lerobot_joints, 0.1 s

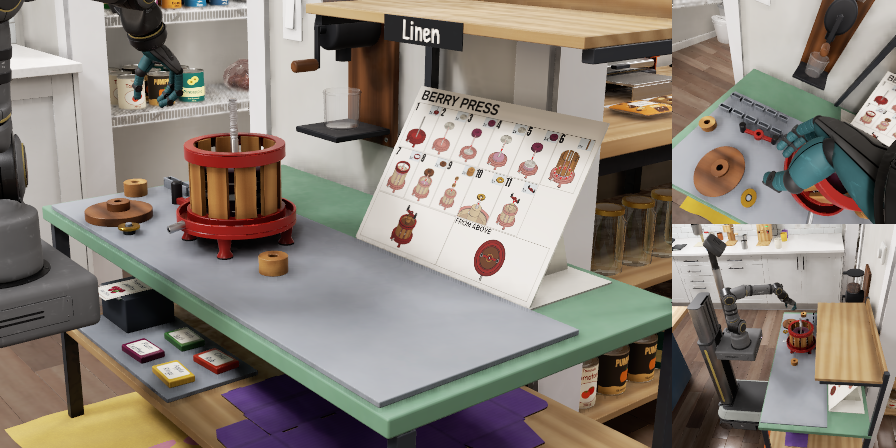R joints -70 -14 -45 111 -5 51 41, 406 174 258, -23 41 -88, 95 -8 -29, 32, tips 12 17 105, 18 62 105, 4 61 105. Torso joints 494. Base. Camera -350 -1388 558, 57 77 -30, 80 -60 0
{"j1.pos": -70.2, "j2.pos": -14.4, "j3.pos": -45.2, "j4.pos": 111.3, "j5.pos": -5.4, "j6.pos": 50.9, "j7.pos": 41.4, "grip.pos": 40, "thumb_x.pos": 12.5, "thumb_y.pos": 17.0, "thumb_z.pos": 104.7, "index_x.pos": 17.8, "index_y.pos": 62.0, "index_z.pos": 105.1, "middle_x.pos": 4.0, "middle_y.pos": 61.1, "middle_z.pos": 105.5, "t1.pos": 493.9, "forward.pos": 0.0, "left.pos": 0.0, "turn_left.pos": 0.0}

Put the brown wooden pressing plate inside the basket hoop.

{"j1.pos": -78.9, "j2.pos": -11.1, "j3.pos": -52.9, "j4.pos": 120.4, "j5.pos": 5.4, "j6.pos": 34.3, "j7.pos": 24.8, "grip.pos": 40, "thumb_x.pos": 12.5, "thumb_y.pos": 17.1, "thumb_z.pos": 104.7, "index_x.pos": 17.8, "index_y.pos": 62.0, "index_z.pos": 105.1, "middle_x.pos": 4.0, "middle_y.pos": 61.3, "middle_z.pos": 105.5, "t1.pos": 494.0, "forward.pos": 0.0, "left.pos": -0.1, "turn_left.pos": 0.0}
